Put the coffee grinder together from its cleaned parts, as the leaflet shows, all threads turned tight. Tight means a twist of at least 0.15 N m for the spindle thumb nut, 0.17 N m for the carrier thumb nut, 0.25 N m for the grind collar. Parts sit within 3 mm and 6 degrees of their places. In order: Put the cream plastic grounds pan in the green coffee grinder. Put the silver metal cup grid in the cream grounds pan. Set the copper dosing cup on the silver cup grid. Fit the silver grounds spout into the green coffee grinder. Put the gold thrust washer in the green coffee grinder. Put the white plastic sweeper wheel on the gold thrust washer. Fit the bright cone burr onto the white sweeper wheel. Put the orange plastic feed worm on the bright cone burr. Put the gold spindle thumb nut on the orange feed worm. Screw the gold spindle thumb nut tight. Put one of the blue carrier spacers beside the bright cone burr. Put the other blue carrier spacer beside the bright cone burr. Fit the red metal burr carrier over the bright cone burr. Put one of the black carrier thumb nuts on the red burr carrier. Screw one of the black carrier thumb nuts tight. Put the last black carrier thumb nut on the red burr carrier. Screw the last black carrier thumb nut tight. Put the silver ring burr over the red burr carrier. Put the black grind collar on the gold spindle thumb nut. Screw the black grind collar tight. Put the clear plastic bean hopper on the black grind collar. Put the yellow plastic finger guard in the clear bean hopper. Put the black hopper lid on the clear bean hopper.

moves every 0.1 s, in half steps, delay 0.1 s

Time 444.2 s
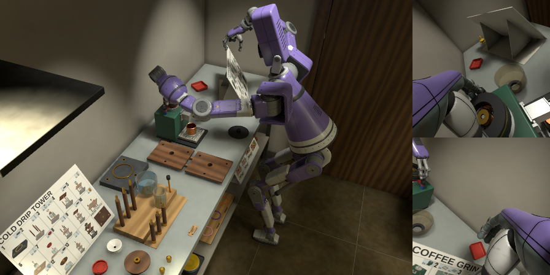C540 R542736736500600500403500525061t515509625i524584625m507585626r490541566e622724766 L456775663499600499486499401096t516509624i524396625m506398625r490460563e501751594

L500500498502392500500
L500500500502388500500e511504445
L502498502502390500500
L500498502502390500500
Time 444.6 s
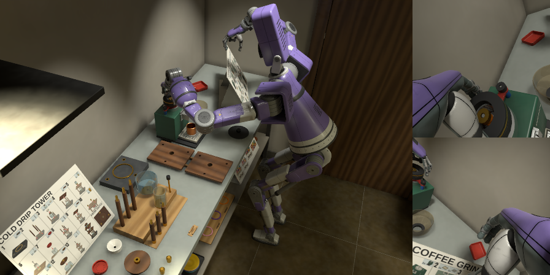C540 R542736736500600500403500525061t515509625i524584625m507585626r490541566e622724766 L457775663500600499563499423096t516509624i524397625m506397625r490460566e503753583

L500500502502390500500
L500500502502388500500
L500500500500386500500
L500500500498398500500e491488581
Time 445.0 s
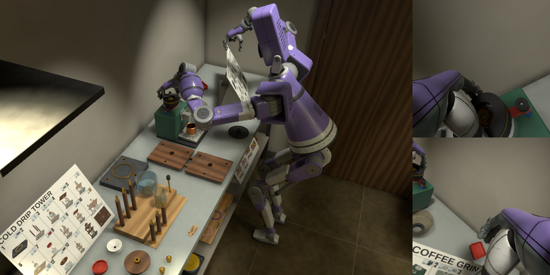C540 R542736736500600500403500525061t515509625i524584625m507585626r490541566e622724766 L457775663500600501600500495096t516509624i524397625m506397625r490460566e501752593

L500500502498440500500
L500500500498480500500
hold
hold
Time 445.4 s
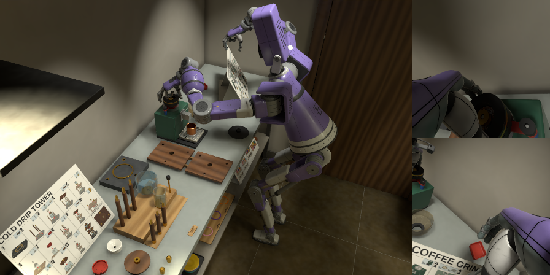C540 R542736736500600500403500525061t515509625i524584625m507585626r490541566e622724766 L456775663500600500598500522096t516509624i524397625m506397625r490460566e500751600

L502500502t499496500i500504500m500504500
Lt499495500i500505500m500506500
L500500500500502500500t500495500i500505500
L500500500t500495500i500505500m500506500
